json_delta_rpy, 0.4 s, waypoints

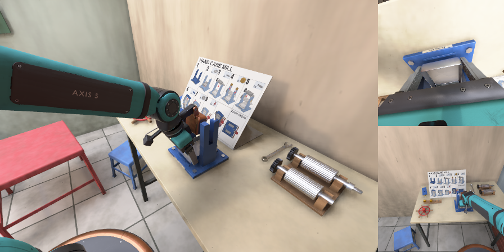R 498 -70 39, 33 -11 -94, 33 94 1, 92. Camera 134 -351 448, 68 50 -54, 58 -81 -1

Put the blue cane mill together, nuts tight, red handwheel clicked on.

{"arm": {"position": {"x": -0.2, "y": -0.5, "z": -6.2}, "rotation": {"roll": -0.2, "pitch": -0.4, "yaw": -0.5}, "grip": 0.74}}
